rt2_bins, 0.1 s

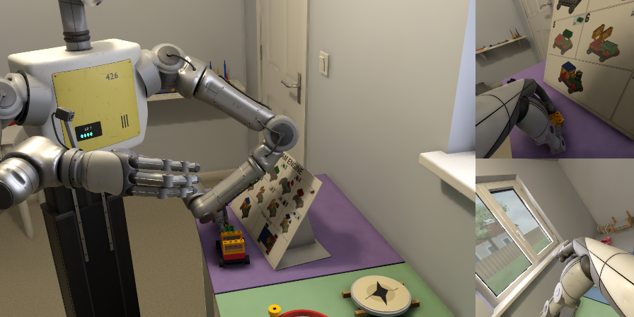R 636 -121 555, 22 94 -25, 97 -18 17, 104, tips 9 -10 133, 25 112 135, 7 113 135, -11 113 131. L 151 378 7, 25 23 -94, 69 -73 0, 18, tips 16 -26 122, 17 -75 124, 7 -47 80, -11 -43 71. Base. Camera 1247 -518 879, -69 60 -40, 67 74 -4

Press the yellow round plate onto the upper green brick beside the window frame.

0 128 128 128 128 128 128 0 128 128 128 128 128 128 128 128 128 128 128 128 128 128 128 128 128 128 222 128 126 128 128 130 128 128 128 128 128 128 128 128 128 128
